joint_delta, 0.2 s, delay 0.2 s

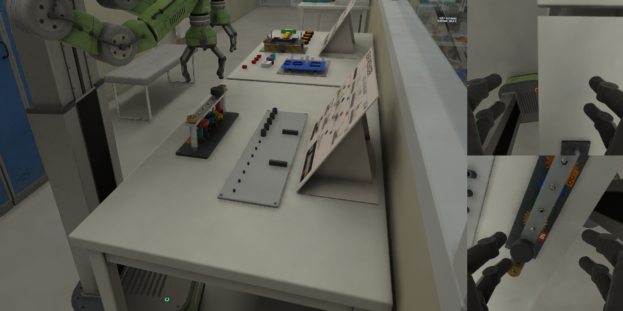R joints -53 -31 77 70 114 156 -30, 291 85 188, 1 1 -100, -96 -29 -1, 85, tips 18 -51 146, 18 50 147, -18 50 147, -18 -50 147. L joints 58 -31 84 57 124 142 -124, 276 510 170, 0 0 -100, 98 -19 0, 99, tips 18 58 146, 18 -58 146, -18 -57 146, -18 57 147. Torso joints 834. Base. Camera 529 -1045 544, -12 86 -49, 99 12 -3

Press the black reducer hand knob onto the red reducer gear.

R506412575517469534463515t500494500i500508500m500508500r500492500 L500501499500501499501501t500500500i500500500m500499500r500501500 B500500500
